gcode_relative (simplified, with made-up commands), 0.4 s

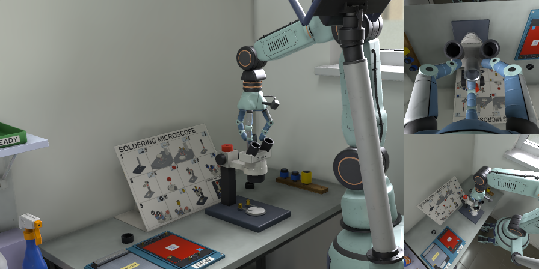R 301 -95 273, 1 2 -100, 82 57 2, 44, tips 0 -30 146, 26 15 147, -26 15 147. Base. Camera -146 1405 673, 37 -90 -24, -93 -37 -4

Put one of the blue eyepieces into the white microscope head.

G91 G1 X-1.1 Y-29.9 Z23.1 A0.0 B0.0 C-0.2 S43.9
